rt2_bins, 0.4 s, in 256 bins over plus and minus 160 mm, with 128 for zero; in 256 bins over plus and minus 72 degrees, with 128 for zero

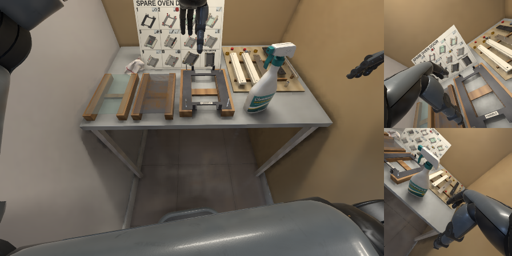R 349 -504 204, 0 0 -100, 100 1 0, 92, tips 17 -8 123, 28 100 125, 6 101 125, -17 101 121. L 599 -93 232, 0 0 -100, -100 0 0, 96, tips 17 13 122, 29 -106 123, 6 -107 125, -18 -107 121. Base. Camera 121 -11 444, 57 -8 -82, -14 -99 0

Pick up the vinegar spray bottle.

0 206 148 158 128 128 134 83 128 141 129 127 120 129 128 124 128 128 123 128 128 128 128 128 128 128 0 128 128 128 128 128 128 128 128 128 128 128 128 128 128 128
